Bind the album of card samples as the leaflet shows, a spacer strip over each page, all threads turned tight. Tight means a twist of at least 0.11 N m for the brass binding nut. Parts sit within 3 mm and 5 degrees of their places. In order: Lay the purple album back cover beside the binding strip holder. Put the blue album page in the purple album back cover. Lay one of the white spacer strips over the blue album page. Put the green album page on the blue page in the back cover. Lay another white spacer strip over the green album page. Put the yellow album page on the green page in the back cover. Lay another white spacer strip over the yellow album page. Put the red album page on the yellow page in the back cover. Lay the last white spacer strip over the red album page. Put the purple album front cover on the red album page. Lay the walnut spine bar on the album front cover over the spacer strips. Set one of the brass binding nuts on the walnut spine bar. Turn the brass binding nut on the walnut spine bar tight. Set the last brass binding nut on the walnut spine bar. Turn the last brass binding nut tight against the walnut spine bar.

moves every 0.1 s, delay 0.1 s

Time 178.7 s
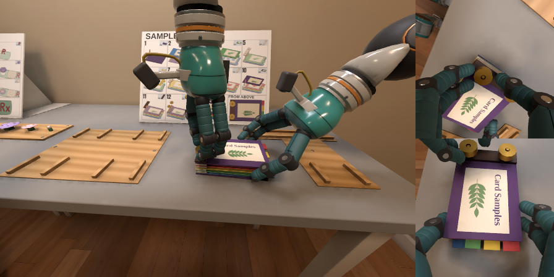C529 R522540309433573508503492600087t500447646i512552647m488550647e623478266 L498534303500600500448500585027t500522645i512479647m488478646e425468287 E497530

L500499500500445500500
L500500499500445500500
L499500499501445500500e499499500
L500500499501445500500
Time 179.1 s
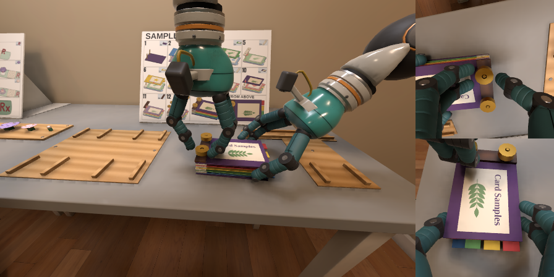C529 R522540309433573508503492600087t500447646i512552647m488550647e623478266 L498534303500600500400500508027t500523645i512479647m488478646e425468287 E497530

L500500500500445500500
L500500500500445500500
L500500500500444500500e500499500
L501500499501444500500
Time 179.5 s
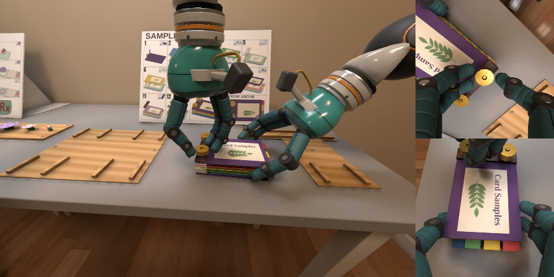C529 R522540309433573508503492600087t500447646i512552647m488550647e623478266 L498534303500600500427500432027t500523645i512479647m488478646e425469287 E497530

L500500500501445500500
L500500500500445500500
L500500500500445500500e500500500
L501500500501445500500
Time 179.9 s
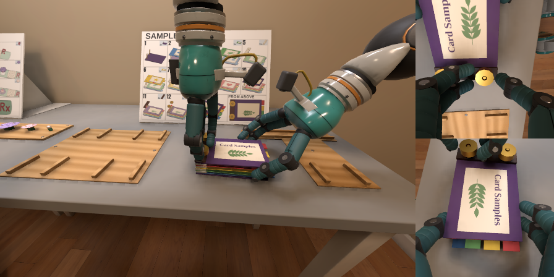C529 R522540309433573508503492600087t500447646i512552647m488550647e623478266 L498534303500600500502500400027t500523645i512479647m488478646e425469287 E497530

L501500500501444500500
L501501500500444499500
L501501501500445499500e500501500
L500501501500447500500
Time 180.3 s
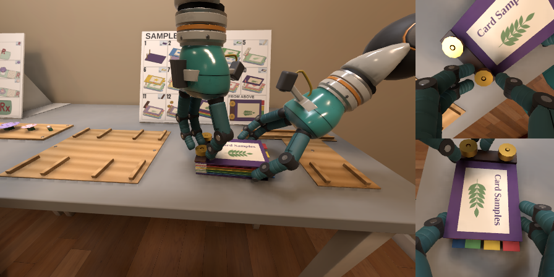C529 R522540309433573508503492600087t500447646i512552647m488550647e623478266 L499534303500600500569500427027t500523645i512479647m488478646e425470287 E497530

L500501501500454500500
L500501500500464500500
L500501500500480500500
hold
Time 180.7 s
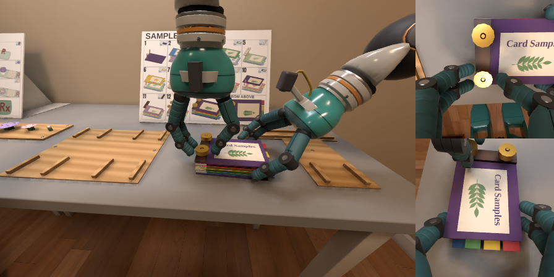C529 R522540309433573508503492600087t500447646i512552647m488550647e623478266 L499535303500600500600500491027t500523645i512479647m488478646e425471287 E497530

hold
hold
Lt500492500i500505500m500508500
L500500500500501501500t500490500m500510500
Lt500495500i500505500m500504500
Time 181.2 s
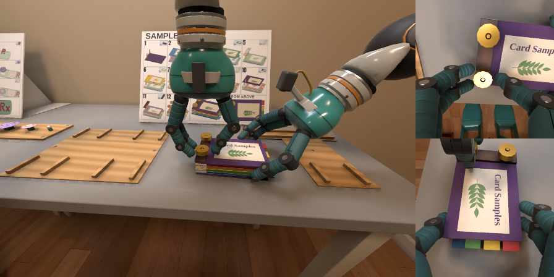C529 R522540309433573508503492600087t500447646i512552647m488550647e623478266 L499535303500600500600500493021t500519646i512481647m488481647e425471287 E497530

L500500500500503500500t500501500i500506500m500499500
L499500499500513500500t500497499i500501499m500503499
L500500499500525500500t500492497i500503498m500506498
L500500499500538500500t500488496i500505497m500509497e500496500
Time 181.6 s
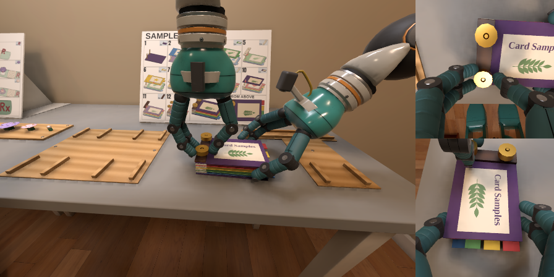C529 R522540309433573508503492600087t500447646i512552647m488550647e623478266 L499535303500600500598500478018t500518646i512483647m488483647e425471287 E497530

L500500500500549500500t500490497i500506498m500507498
L499500500499554500500
L499500500499555500500
L499500500500555500500m500507498e499496500
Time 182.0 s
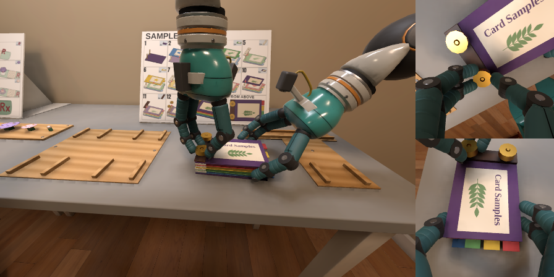C529 R522540309433573508504492600087t500447646i512552647m488550647e623478266 L498535303500600500558500418015t500516646i512484646m488484647e425470287 E497530

L499500500500555500500t500491496i500506498
L500500501500556500500t500490496m500508497
L500500501499556500500t500492497i500505499m500507498
L500500501499555500500t500491497
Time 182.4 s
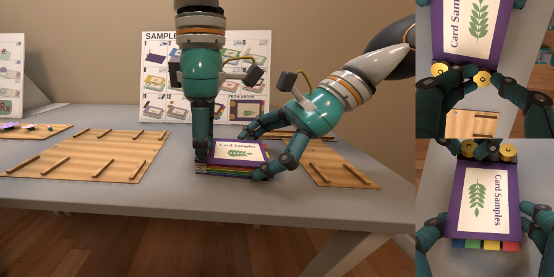C529 R522540309433573508504492600087t500447646i512552647m488550647e623478266 L498535302500600500478500402015t500516646i512485646m488484646e425469287 E497530

L500500501500555500500t500490496i500506498m500508497e500496500
L500500501500555500500t500488495i500507498m500509497
L501500501499555500500
L501500501499556500500
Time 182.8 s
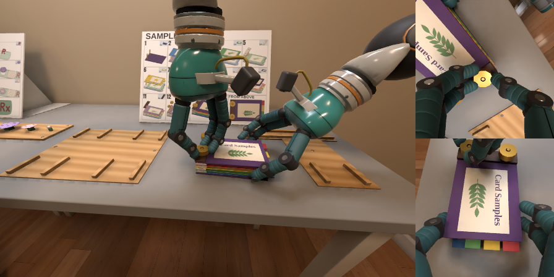C529 R523540309433573508504492600087t500447646i512552647m488550647e623478266 L498535303499600500413500450014t500516646i512485646m488484646e425469287 E497530

L501500501500553499500i500506498m500508497
L501500501500540499500
L501500501500526500500e502496500
L502500500500520500500
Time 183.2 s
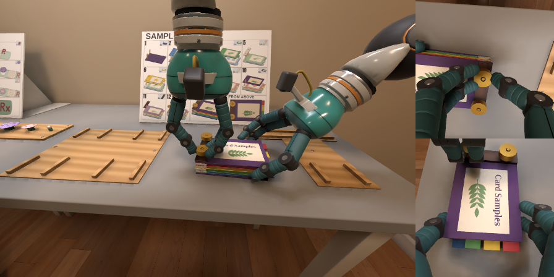C529 R523540309433573508504492600087t500447646i512552647m488550647e623478266 L498535303500600500401500516014t500516646i512485646m488485646e425468287 E497530

L502500500500519500500
L501500500500518500500
L501499500500518500500
L501500500500518500500
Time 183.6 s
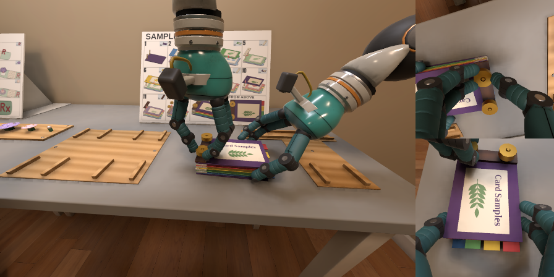C529 R523541309433573508504492600087t500447646i512552646m488550647e623478266 L498535303500600500410500543014t500516646i512485646m488485646e425468287 E497530

L501500500500518500500
L501500500500518500500
L501500500500518500500
L501500500500518500500
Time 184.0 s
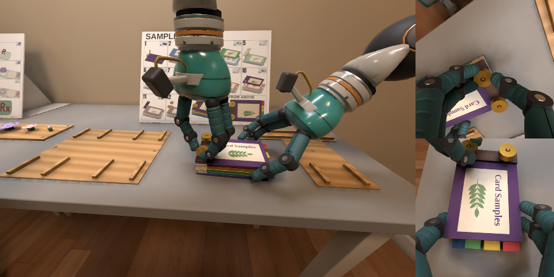C529 R523541309433573508504492600087t500447646i512552647m488550647e623478265 L498535303500600500425500566014t500516646i512485646m488485646e425468287 E497530

L501500500499521500500
L501500500499534500500
L501500500500547500500e501497501
L502500500500553500500
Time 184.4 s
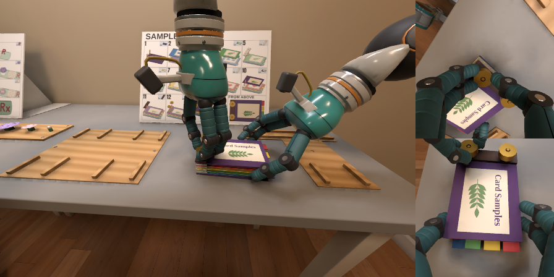C529 R523541309433573508504492600087t500447646i512552646m488550647e623478265 L498535303500600500452500588014t500516646i512485646m488485646e425469287 E497530

L501500500500555500500
L501499500499556500500
L501500499499556500500e501497500
L501500499500555500500
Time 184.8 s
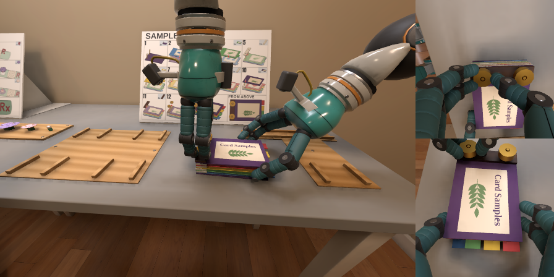C529 R523540309433573508504492600087t500447646i512552646m488550647e623478266 L498535303500600500541500591014t500515645i512485646m488484646e426467288 E497530

L501500499500554500500
L500500500500546500500
L500500500500535500500
L500500500500520500500
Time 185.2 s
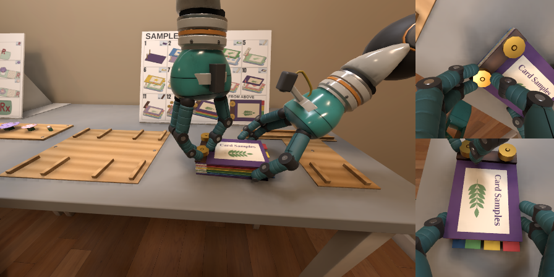C529 R522540309433573508503492600087t500447646i512552646m488550647e623478266 L499535303500600500589500546014t500515645i512484646m488484646e426467288 E497530

hold
hold
hold
Lt500494498i500504499m500505499
L500499500500499500500t500500501i500501500m500501500
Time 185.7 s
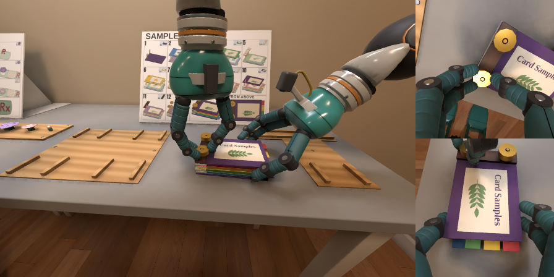C529 R522540309433573508503492600087t500447646i512552646m488550647e623478266 L499535303500600500596500529014t500515645i512484646m488484646e426468288 E497530

Lt500502500i500498500m500499500
L500500500500497500500t500503500i500497500m500497500
L500500500500487500500t500503499i500496499m500496499
L500499500500476500500t500505500i500495500m500495500e500497500
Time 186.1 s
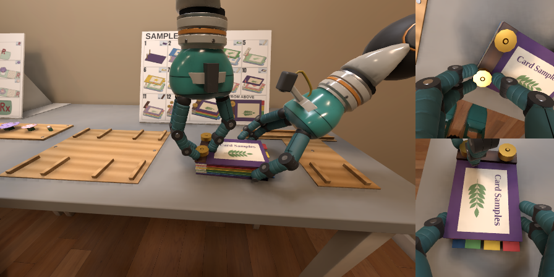C529 R522540309433573508503492600087t500447646i512552646m488550647e623478266 L499535303500600500594500534020t500518646i512482647m488482647e426468288 E497530

L500499500500462500500t500504500m500497500
L499499501500450500500i500498500m500499500
L499499501500446500500
L499499501501445500500e499498500
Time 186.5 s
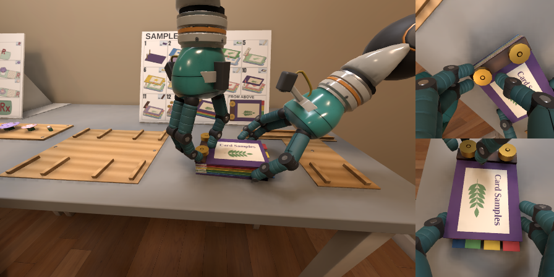C529 R522540309433573508503492600087t500447646i512552646m488550647e623478266 L498535303500600500556500583027t500522646i512478647m488478647e426467288 E497530

L499499500501445500500
L499499500500445500500
L499500500500445500500
L500500500500445500500e500499500
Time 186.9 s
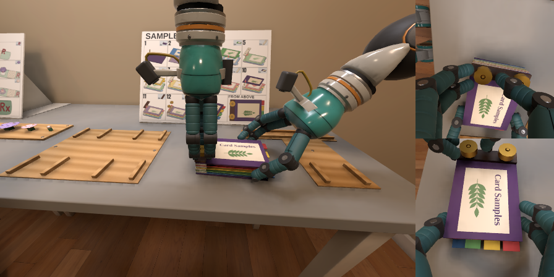C529 R522540309433573508503492600087t500447646i512552646m488550647e623478266 L498534303500600500487500599027t500522646i512478646m488479647e425467287 E497530

L500500499500445500500
L499500500500444500500
L499500499501444500500
L500500499501445500500e500498500
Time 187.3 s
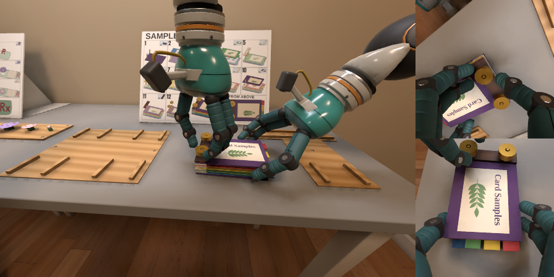C529 R522540309433573508503492600087t500447646i512552646m488550647e623478266 L498534303500600500412500548027t500522646i512478646m488479647e425468287 E497530

L500500499500445500500
L500500500500445500500
L500500500500445500500
L501500499500445500500e500499500
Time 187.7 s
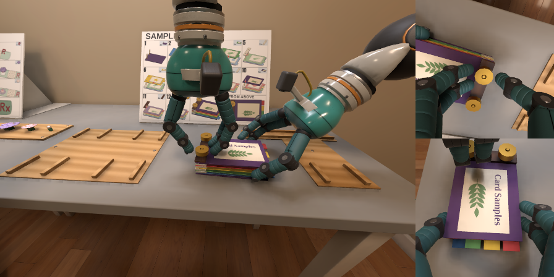C529 R522540309433573508503492600087t500447646i512552646m488550647e623478266 L498534303500600500403500477027t500522646i512478646m488479647e425468287 E497530

L501500499501445500500
L501500500501444500500
L500500500500444500500
L500500500500445500500e500500500
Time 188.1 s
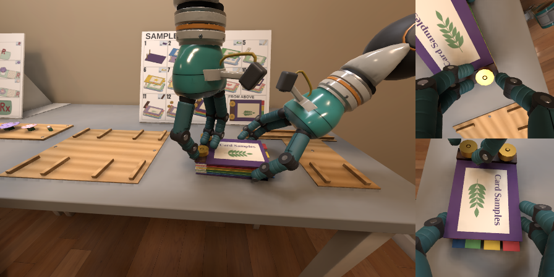C529 R522540309433573508503492600087t500447646i512552646m488550647e623478266 L498534303500600500452500412027t500522646i512478646m488479647e425468287 E497530

L500500500501445500500
L501500500501445500500
L501501500500445500500
L500501500500445500500e500500500
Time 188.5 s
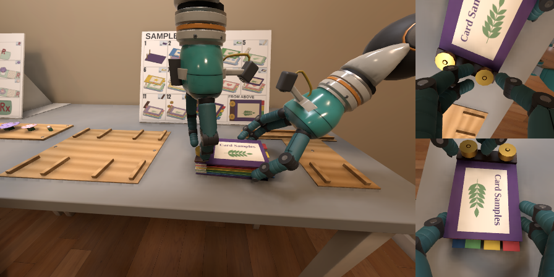C529 R522540309433573508503492600087t500447646i512552646m488550647e623478266 L498534303500600500542500409027t500522646i512478646m488479647e425469287 E497530

L500501501501445500500
L500501501501446500500
L500501500500454500500
L500501500500465500500
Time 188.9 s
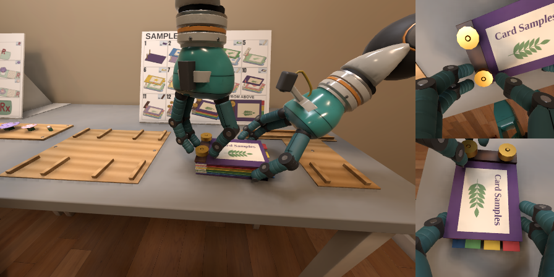C529 R522540309433573508503492600087t500447646i512552646m488550647e623478266 L498535303500600500592500460027t500522646i512478646m488479647e425469287 E497530

L501501500500480500500
L501500500500493500500e500497500
hold
hold
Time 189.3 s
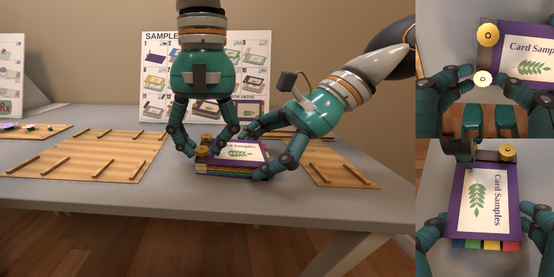C529 R522540309433573508503492600087t500447646i512552646m488550647e623478266 L499535303500600500600500493027t500522646i512478646m488479647e426470287 E497530

L499501500500501500500t500495500i500504500m500504500
Lt500494500m500505500
L500500500500501500500t500494500i500504500
L500500500500504500500t500494500i500505500m500505500
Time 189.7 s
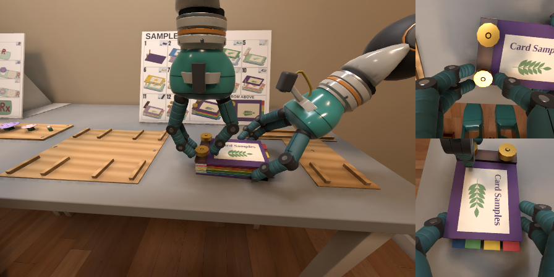C529 R522540309433573508503492600087t500447646i512552646m488550647e623478266 L499535303500600500600500492022t500519646i512480646m488481647e425470287 E497530

L500500500500513500500t500500499m500500499
L500500500500525500500t500500499i500505500m500500499
L500500500500540500500t500494498i500502499m500504499
L500500499500551500500t500488496i500505498m500508498
